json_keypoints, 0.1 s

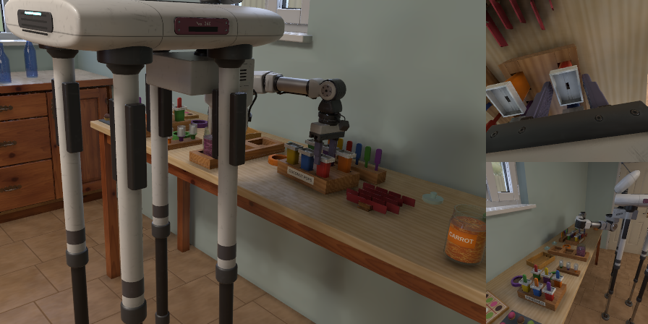R 567 -98 964, -1 1 -100, -99 11 1, 50. Base. Camera -589 -966 1407, 65 70 -31, 74 -67 4
{"arm": {"points": [567.9, -99.8, 1084.0, 601.5, -102.3, 963.6, 531.7, -94.4, 964.4]}, "base": [0.0, 0.0, 0.000]}

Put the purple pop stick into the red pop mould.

{"arm": {"points": [568.4, -99.9, 1091.1, 602.0, -102.5, 970.6, 532.1, -94.6, 971.5]}, "base": [-0.1, 0.2, 0.000]}
